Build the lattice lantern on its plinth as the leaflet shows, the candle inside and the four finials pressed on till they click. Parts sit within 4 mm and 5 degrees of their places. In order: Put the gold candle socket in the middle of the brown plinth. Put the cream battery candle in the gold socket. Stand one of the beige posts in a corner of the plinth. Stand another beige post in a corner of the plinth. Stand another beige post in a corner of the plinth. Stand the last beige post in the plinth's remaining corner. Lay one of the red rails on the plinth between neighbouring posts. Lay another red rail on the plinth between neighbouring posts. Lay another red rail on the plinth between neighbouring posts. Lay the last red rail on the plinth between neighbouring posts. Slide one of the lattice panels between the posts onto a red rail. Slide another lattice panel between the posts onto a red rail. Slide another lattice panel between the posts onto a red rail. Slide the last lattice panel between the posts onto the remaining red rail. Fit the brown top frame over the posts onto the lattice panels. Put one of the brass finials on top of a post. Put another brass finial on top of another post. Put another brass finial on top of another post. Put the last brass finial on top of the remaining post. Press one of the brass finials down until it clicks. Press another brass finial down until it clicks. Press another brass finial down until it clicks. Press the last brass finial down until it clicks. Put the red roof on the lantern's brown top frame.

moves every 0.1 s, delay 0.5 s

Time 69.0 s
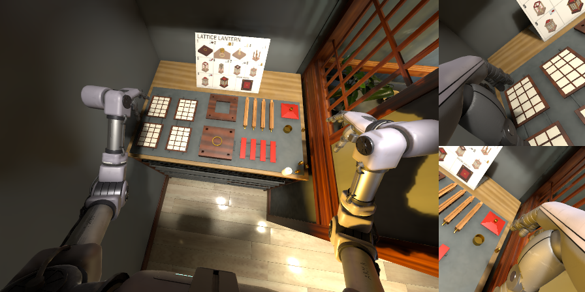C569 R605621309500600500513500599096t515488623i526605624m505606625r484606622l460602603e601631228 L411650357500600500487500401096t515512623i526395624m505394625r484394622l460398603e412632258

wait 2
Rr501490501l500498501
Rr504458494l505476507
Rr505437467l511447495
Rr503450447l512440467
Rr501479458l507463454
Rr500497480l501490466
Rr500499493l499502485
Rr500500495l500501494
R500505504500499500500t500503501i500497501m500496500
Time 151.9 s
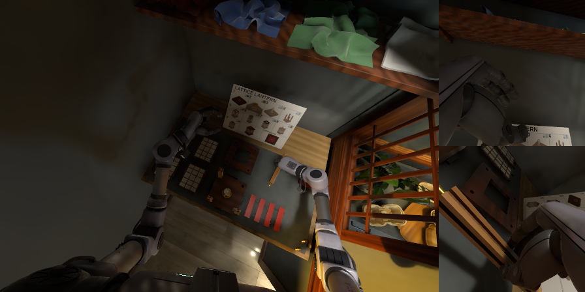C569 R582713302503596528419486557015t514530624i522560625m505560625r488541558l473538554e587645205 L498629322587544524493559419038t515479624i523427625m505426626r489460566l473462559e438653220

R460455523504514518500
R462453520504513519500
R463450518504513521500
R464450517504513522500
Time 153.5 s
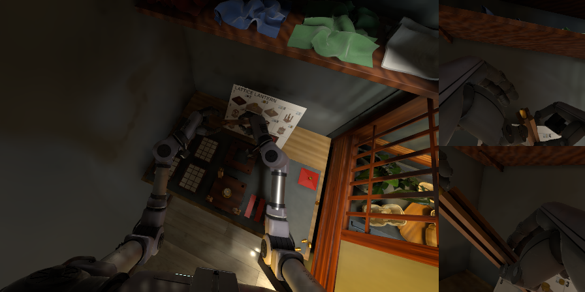C569 R524648335450568554507441581015t514530624i522560625m505560625r488543555l472540551e549652213 L498629322587544524493559419038t515479624i523427625m505426626r489460566l473462559e438653220

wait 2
L505503501499499499500t500497500i500504500m500504500
L510506503498498499500t500496500i500505500m500505500
L515508504497497498500t500496500i499505500m500506500
Rt505531487l500501500 L516508504496497498500t500496500i499505500m500506500
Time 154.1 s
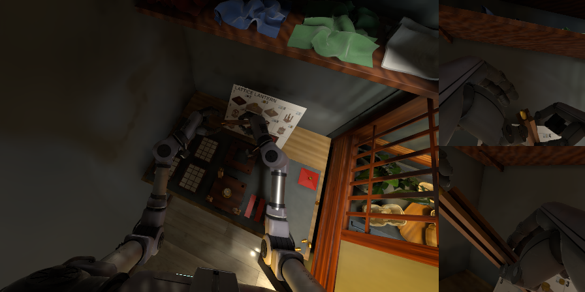C569 R524649335450568554507441580015t514530624i522560625m505560625r488543555l472540551e549652213 L498629322587544524493559419038t515479624i523427625m505426626r489460566l473462559e438653220

L511506502497498499500t500497500i499505500m500506500
L505503502t500496500i499506500m500506500
Lt500496500i499506500m500506500
Lt500496500i499506500m500506500
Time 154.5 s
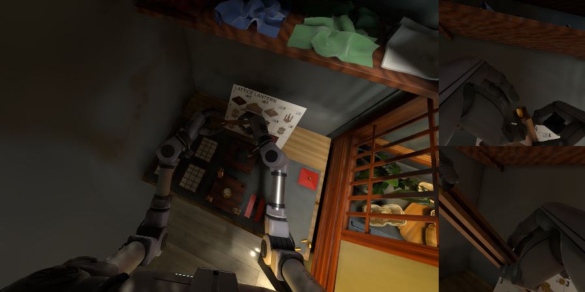C569 R524649335450568554507441580015t514530624i522560625m505560625r488543555l472540551e549652213 L501631323587543525495557418031t515477624i522431625m505430626r489460566l473462559e441653220

Lt500499500i500502499m500502499
Lt501487497i500506498m500506497r500500498l500500499
Lt502475491i499510495m500510494r500500497l500500497
Lt504469487i499515494m500514492r500500497
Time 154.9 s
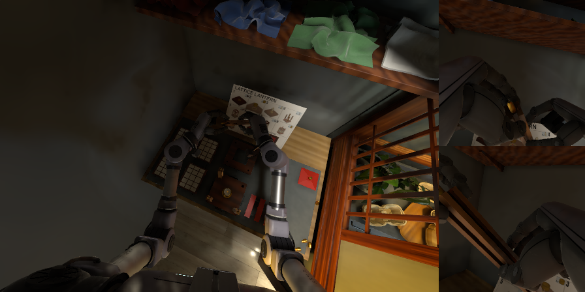C569 R524649335450568554507441580015t514530624i522560625m505560625r488543555l472540551e549652213 L505633324587543526498554416021t515473624i522437626m505437626r489460566l473462559e447653219

Lt504471488m500514493r500500497l500500498
Lt504471488i499517494m500516492r500500497l500500498
Rt504524492i499487496m500488495 Lm500516493r500500497l500500498
Rt501508498i500496499m500496499 Lr500500497l500500498
R500499500t500499500i500501500m500501500 L500499500
